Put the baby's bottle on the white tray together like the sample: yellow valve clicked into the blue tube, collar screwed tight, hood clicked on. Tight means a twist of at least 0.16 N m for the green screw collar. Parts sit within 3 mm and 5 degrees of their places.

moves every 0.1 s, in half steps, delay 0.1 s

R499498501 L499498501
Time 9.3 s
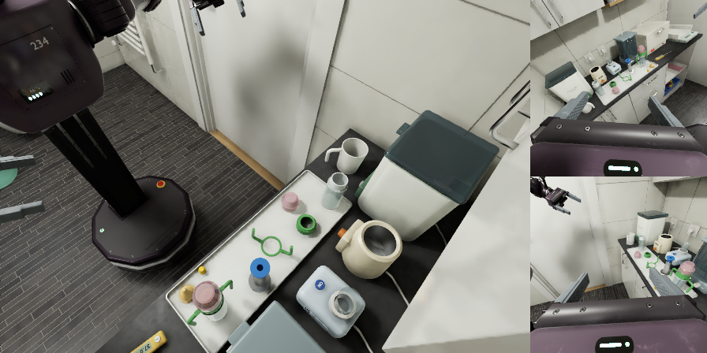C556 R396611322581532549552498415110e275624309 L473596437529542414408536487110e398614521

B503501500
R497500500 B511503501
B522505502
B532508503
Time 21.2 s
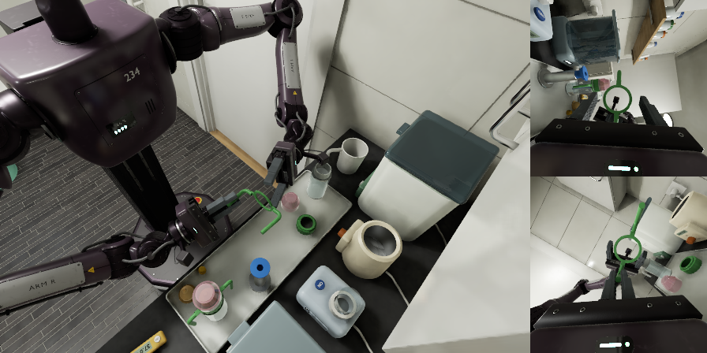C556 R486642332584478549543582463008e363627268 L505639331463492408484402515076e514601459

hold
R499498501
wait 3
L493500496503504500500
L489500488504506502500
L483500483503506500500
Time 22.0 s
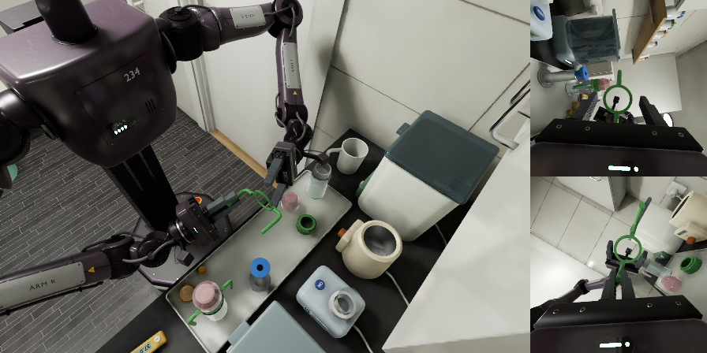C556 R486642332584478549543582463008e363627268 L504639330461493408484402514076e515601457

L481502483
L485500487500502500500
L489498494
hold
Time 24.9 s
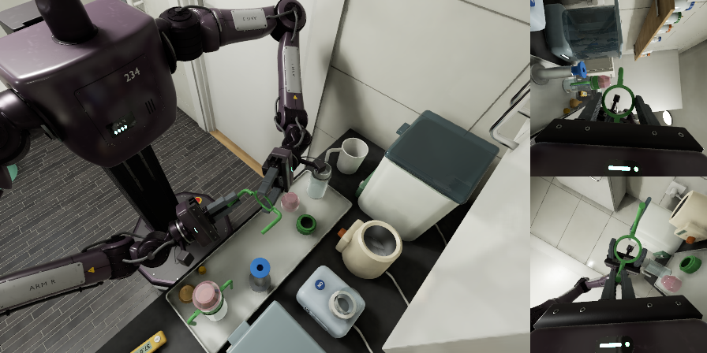C556 R486642332584478549543583463008e363627268 L501640326458494409486402513059e516602454

hold
hold
hold
R493500496 L500498503
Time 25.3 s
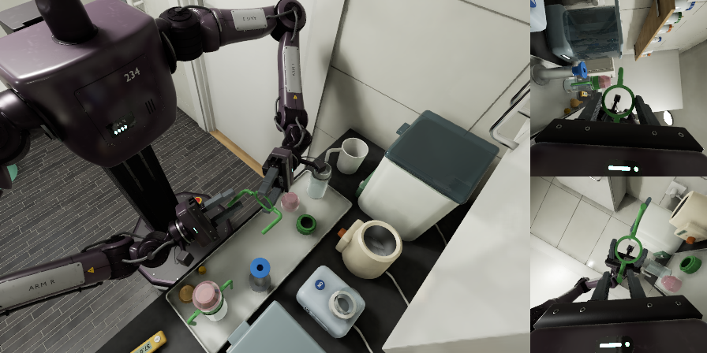C556 R486642332584478549543582463030e363627268 L501640326458494409485402513059e516601455

R483500488 L501498504
R474502478499502501497 L505498509501500499500
R465506467496502504500 L511498514503500497500
R464510465493504510500 L515502519506500492500
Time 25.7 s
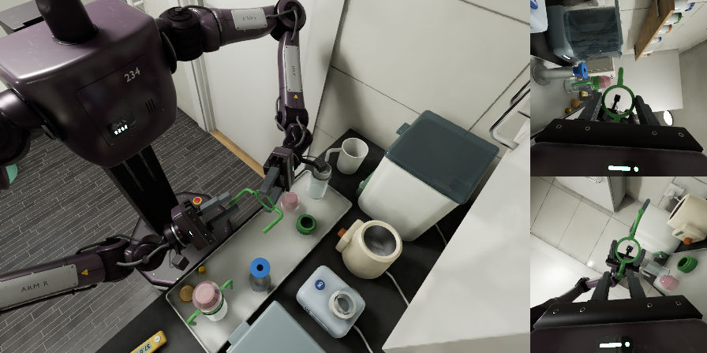C556 R482643328585480549542583462030e357622268 L502640328458495409484402512059e515601456

R471518472490506518500 L521506522512500486500
R478526480487508524500 L523508525517502481500
R485530484482510528500 L526510525522502476500
R489532486481512529500 L528510526525502477500
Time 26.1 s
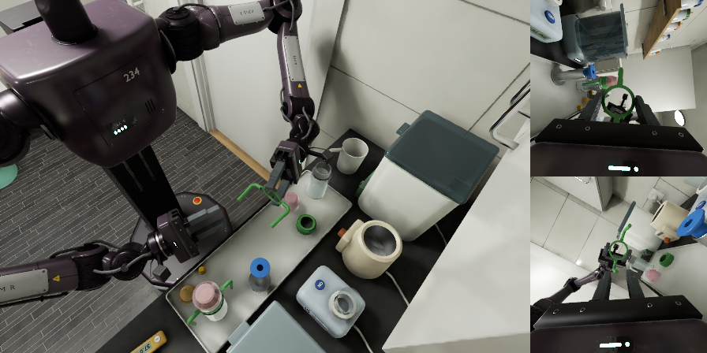C556 R477648321589497545527584453027e349614268 L508642332458510410473404502059e512596462

R488532487481512529500 L528508526525502477500
R488530487481510529500 L528506526525502474500
R486530488482510528500 L528506526525502474500
R485530487482510528500 L529506528525500474500
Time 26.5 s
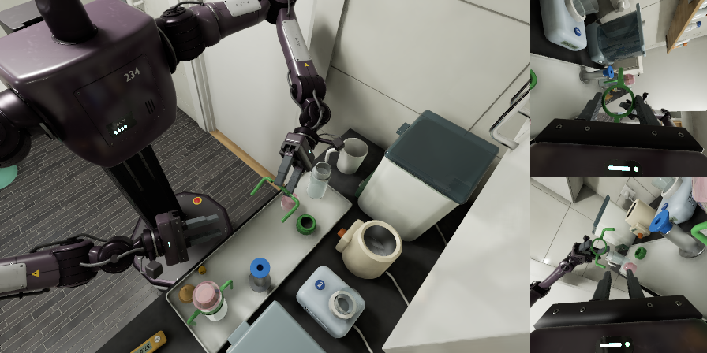C556 R474655318591523536504579439027e346609268 L514644338461534414455412485059e510592466

R485530484481510529500 L529506528525500474500
R485530484481512529500 L529506528523502475500
R485532487482512531500 L530506529523502475500
R485530487482510531500 L532506528525502474500
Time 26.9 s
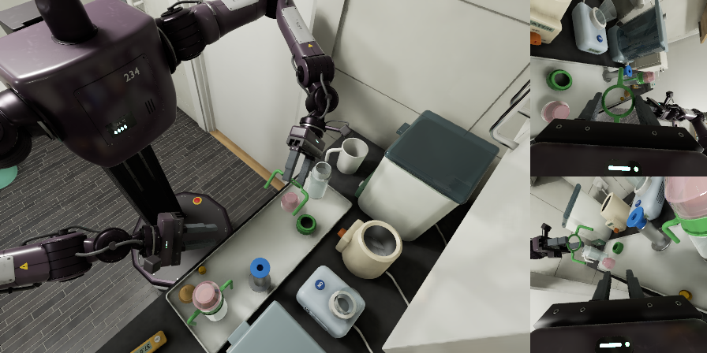C556 R471662315585547523481568429027e346608268 L521645344469556423439426471059e509590467

R483530485481510529500e530498485 L529506528525502474500
R482530484481510529500 L529506528525500474500
R481528485484512529500 L530506529525500477500
R481528485484512529500 L530510529525502477500
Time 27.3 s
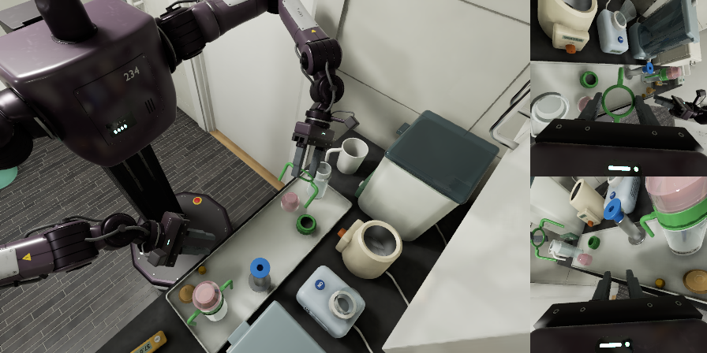C556 R468669311573568508462551423027e354608265 L528647351482574435426446459059e510585465

R482528484481510529500 L532514530525502474500
R482528484481510529500 L532518530525500474500
R481528485481512529500 L532520530523500475500
R481528485482512531500 L532522530523500475500
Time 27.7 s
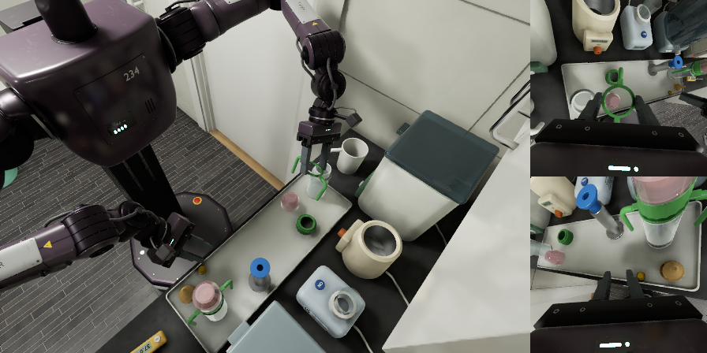C556 R463676307555583490445527421027e371611262 L537651358499588453417473451059e512582461

R481526485482512531500e617500499 L532522530523502475500
R482522487482510528500e612486504 L528518526522502476500
R483518491487508524500e593466505 L522514523517500481500
R485514493490506518500e572456506 L512508516512500486500
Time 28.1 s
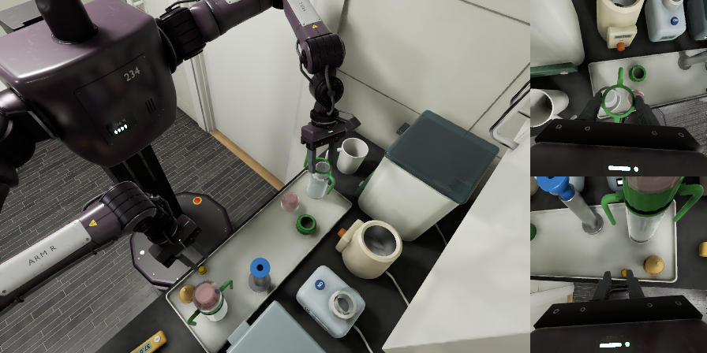C556 R460681304536590476436506423027e393608262 L544656364514593467414495449059e513579457

R489506494493504510500e544466505 L505504509507500493500
R493502498e518482505 L500500503504500496500
R494500500500502503500
L497498500
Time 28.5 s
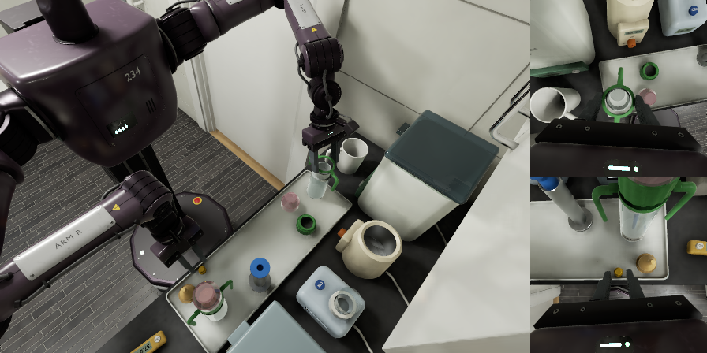C556 R459682303532591472434500425027e399603263 L545657365518594471414500450059e514579456

R499500501
hold
hold
hold
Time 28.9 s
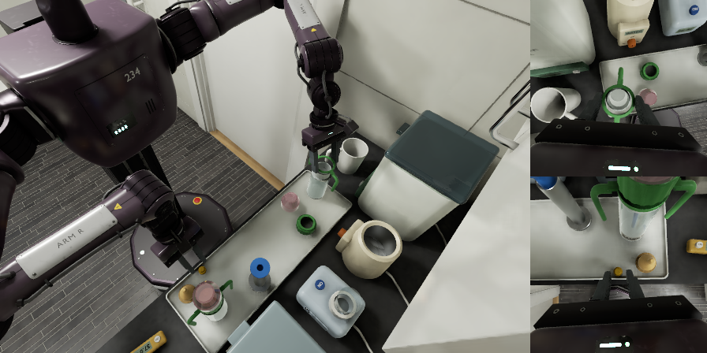C556 R459682303531591472434500425027e400603263 L545657365518594471414500449059e514579456

hold
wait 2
L497510500
L496520498
L496524498
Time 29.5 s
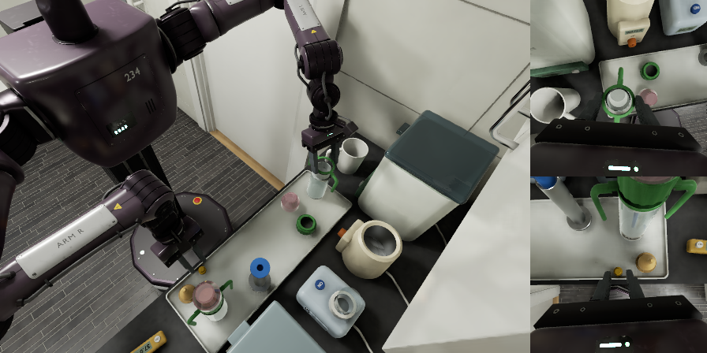C556 R459682303531591472434500425027e400603263 L545660365518594471414500449059e514579456

L497522500
L497520500500500500500
L497518500
L497514500
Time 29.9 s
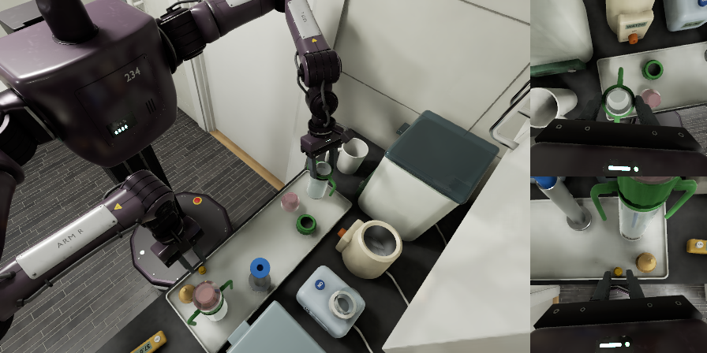C556 R459682303531591472434500425027e400603263 L545664365517594471414500449059e515581455

L497510500e504514499
hold
hold
L497498500
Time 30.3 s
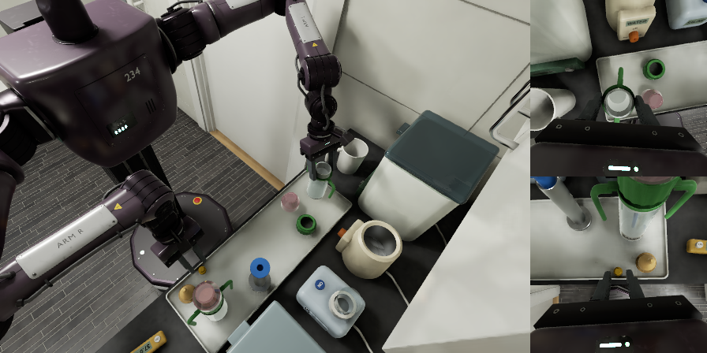C556 R459682303531591472434500425027e400603263 L545666365517594471414500449059e515583455

hold
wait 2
L496490501
L496482501499500499500
L499478499493500496500
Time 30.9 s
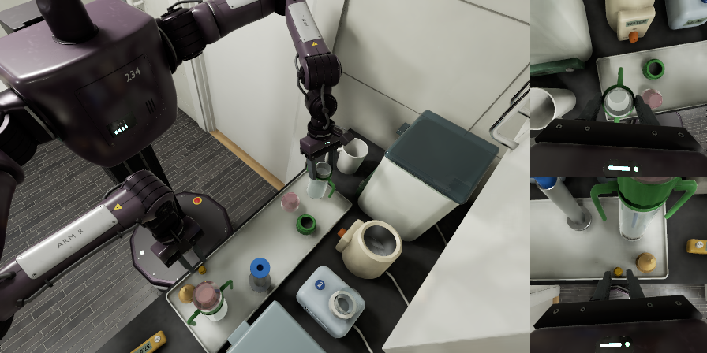C556 R459682303531591472434500425027e400603263 L545664365518594470414500449059e515583456

L500480497489500491500
L499486499489500491500
L499492499493500493500
L499496499497500497500
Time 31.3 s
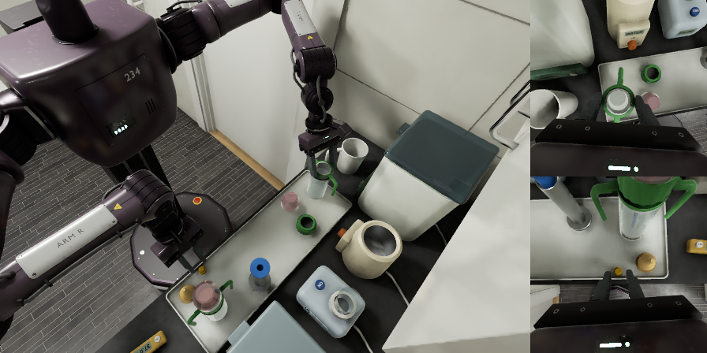C556 R459682304531591472434500425027e400603263 L545662365523590464414502449059e512585461

hold
L497498500
hold
hold
hold
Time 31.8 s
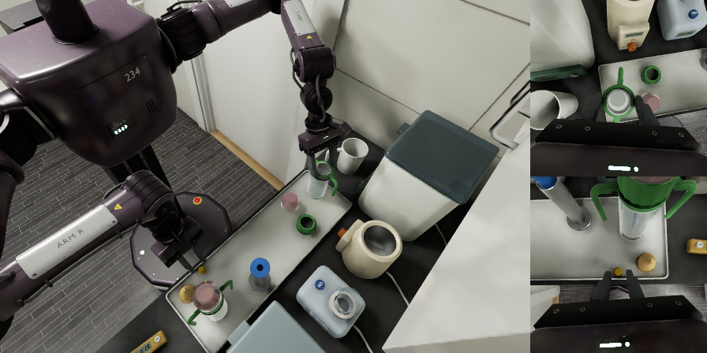C556 R459682303531591472434500425027e400603263 L545661365523590464414502449059e512585461

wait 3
L496502501507500504500
L496506501511500509500
L496512501510500507500
L497516503508500506500
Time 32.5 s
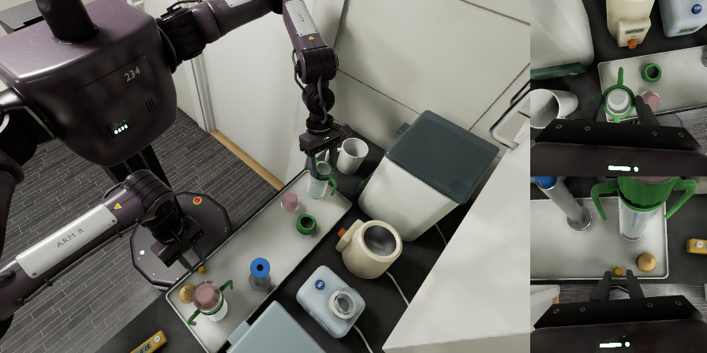C556 R459682303531591472434500425027e400603263 L545663365519593468414501449059e514583457

L496514501
L496510501
hold
L497500500
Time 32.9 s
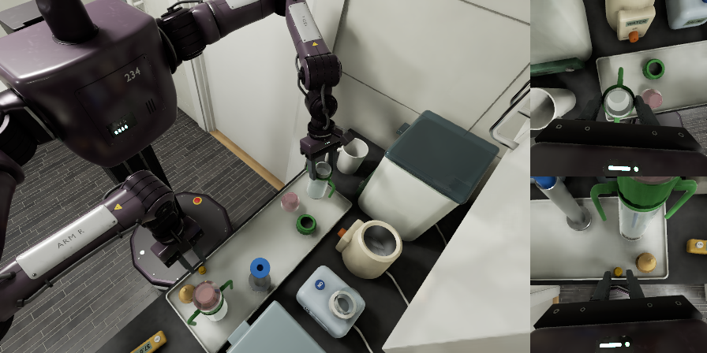C556 R459682303531591472434500425027e400603263 L545666365517594471414500449059e515583456

hold
hold
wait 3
L497496500
hold
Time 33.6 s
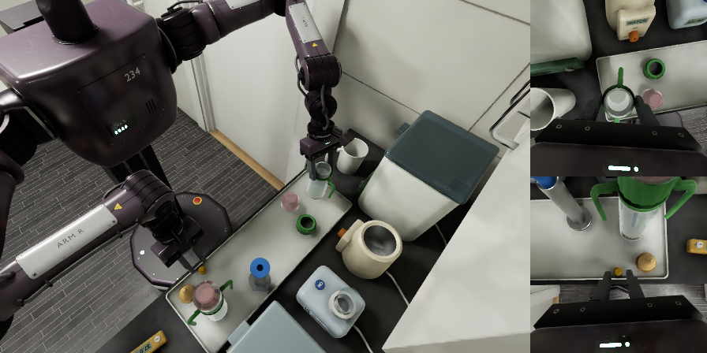C556 R459682303531591472434500425027e400603263 L545666365517594471414500449059e515583455

hold
hold
R503506497 L497498500500500500515
R509514492e499498499
R509522492e504488499
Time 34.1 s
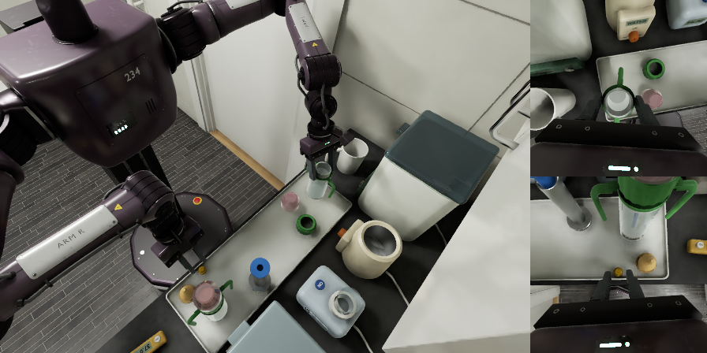C556 R460684303531591472434500425027e400603263 L545666365517594471414500449059e515583455

R506524494500498497500e503484500
R503518497e501488501
R500508500e504488502
R497504503500500500500
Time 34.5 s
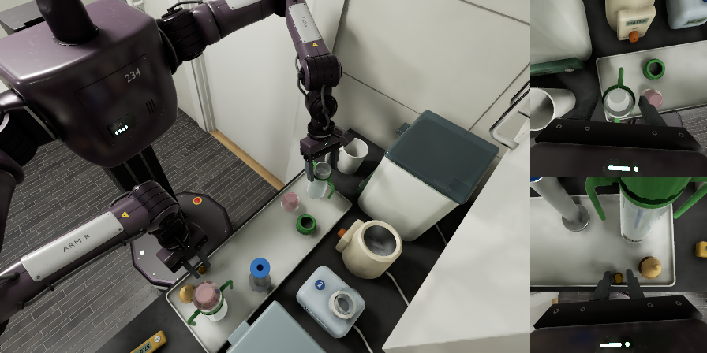C556 R462688302532591472435500424027e401600263 L545666365517594471414500449074e515583455

hold
R497498500
R499498499500500500492
hold
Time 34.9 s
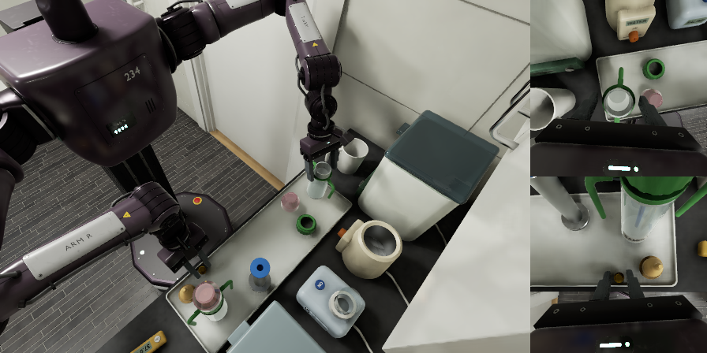C556 R462688302532591472435500424027e401600263 L545666365517594471414500449074e515583455

hold
hold
R497498500500500500492
hold
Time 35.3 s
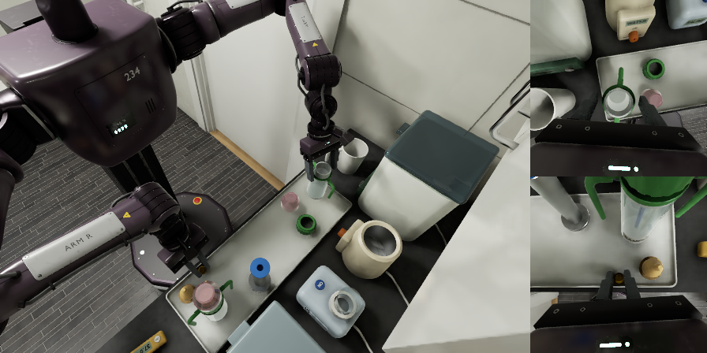C556 R462689302532591472435500424014e401600263 L545666365517594471414500449074e515583455

R497498500500500500494
hold
hold
hold
R496488504 L497486500
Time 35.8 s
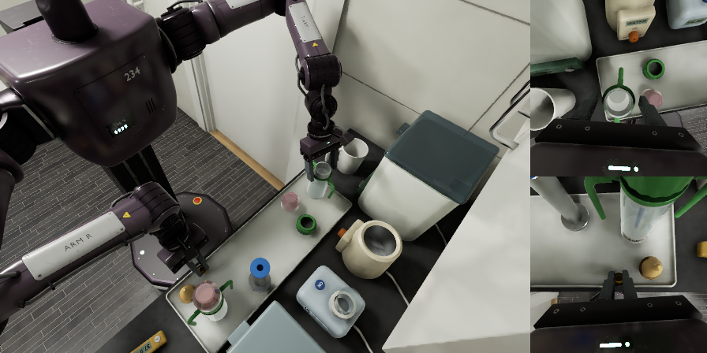C556 R462688302532591472435500424013e401600263 L545666365517594471414500449074e515583455

R494476506501500499500e501476499 L494474497500500500492
R494462506506500494500e486458494 L486462491497500506500
R498454507510500490500 L478456485493500513500
R504454507517500486500 L467462474488500520500
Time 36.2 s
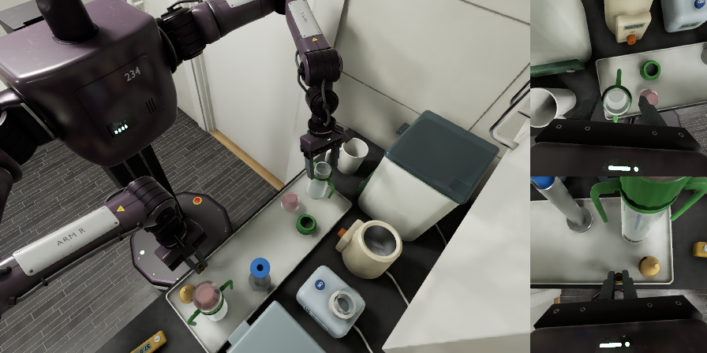C556 R461682303534591475435504424013e398593262 L543660364514594469414496449074e514582456

R510458507523500481500 L454472464485502525492
R514460503526500475500 L449478458484502529492e504498490
R517462503528500474500 L447480456484500532492e504496490
R515464505529500475500 L449480458482500531492
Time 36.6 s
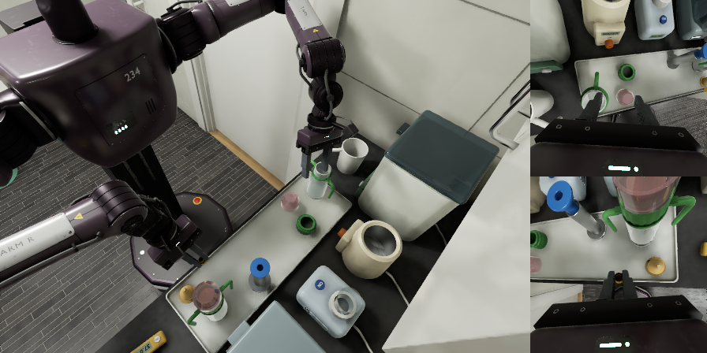C556 R465672304550586493437530428013e377594259 L532653354492590457418470452055e515581455

R517462506526500475500 L447480459481502532492
R518460505526500475500 L449480461481502532492
R518462505529500475500 L450482459481500532492
R517460503528500474500 L449480458481500532492
